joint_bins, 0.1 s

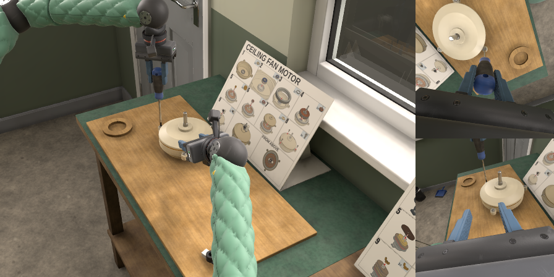R joints 78 48 -69 111 -58 46 -39, 736 -25 163, 2 91 -41, 100 -3 0, 52. L joints 114 47 -96 102 -72 98 -78, 755 226 225, 0 0 -100, -72 69 0, 32. Torso joints 456. Base. Camera 259 -941 936, 40 70 -60, 87 -50 0

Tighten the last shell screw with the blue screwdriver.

128 128 128 128 128 128 128 120 131 128 124 128 129 126 169 53 128 128 128 128
